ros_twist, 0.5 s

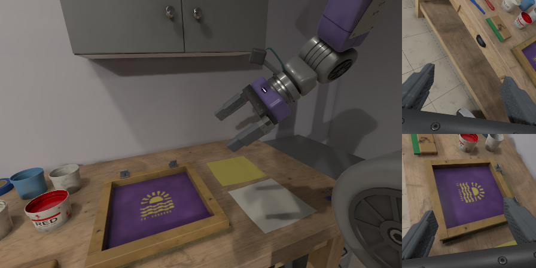R 63 -478 1136, 68 -40 -61, -17 -90 40, 94. L 375 31 1146, 43 -64 -63, -65 -71 28, 94. Camera 250 -127 1264, -31 -89 -33, -94 35 -4

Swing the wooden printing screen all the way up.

right_twist: {linear: {x: 0.000, y: 0.000, z: 0.000}, angular: {x: 0.00, y: 0.00, z: 0.00}}
right_gripper: {position: 0.094}
left_twist: {linear: {x: 0.000, y: 0.001, z: 0.095}, angular: {x: 0.00, y: 0.00, z: 0.00}}
left_gripper: {position: 0.094}
